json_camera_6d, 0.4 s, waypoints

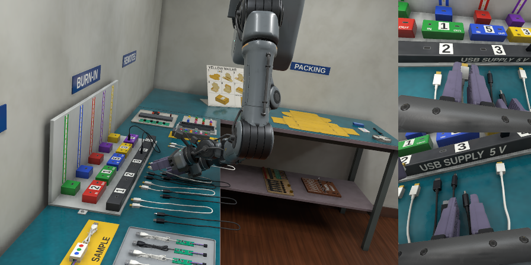R -111 152 1460, -93 32 18, 9 -28 96, 21. L -153 117 1357, -90 29 33, 26 -26 93, 15. Base. Camera 605, 14 -94 -30
{"right": {"position": [-0.111, 0.152, 1.460], "rotation": [-0.360, -0.903, -0.234, 0.089, -0.283, 0.955], "gripper": 0.021}, "left": {"position": [-0.153, 0.117, 1.357], "rotation": [-0.352, -0.922, -0.159, 0.257, -0.258, 0.931], "gripper": 0.015}, "base": [0.000, 0.000, 0.000]}

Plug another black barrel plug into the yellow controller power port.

{"right": {"position": [-0.116, 0.152, 1.463], "rotation": [-0.366, -0.900, -0.236, 0.092, -0.287, 0.953], "gripper": 0.021}, "left": {"position": [-0.152, 0.117, 1.358], "rotation": [-0.352, -0.922, -0.159, 0.257, -0.259, 0.931], "gripper": 0.000}, "base": [0.000, 0.000, 0.000]}
